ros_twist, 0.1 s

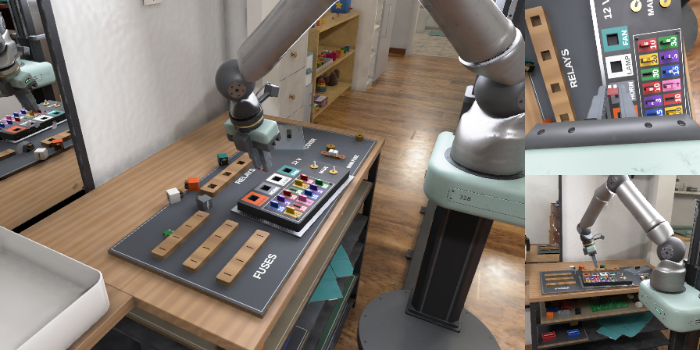R 237 -445 95, -34 8 -94, 14 99 3, 17. Base. Camera 948 -71 521, -77 -41 -49, -47 88 0

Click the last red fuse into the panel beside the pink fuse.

twist: {linear: {x: 0.037, y: 0.104, z: -0.004}, angular: {x: -0.10, y: -0.65, z: 0.06}}
gripper: {position: 0.000}
cmd_vel: {linear: {x: 0.000, y: 0.000}, angular: {z: 0.00}}
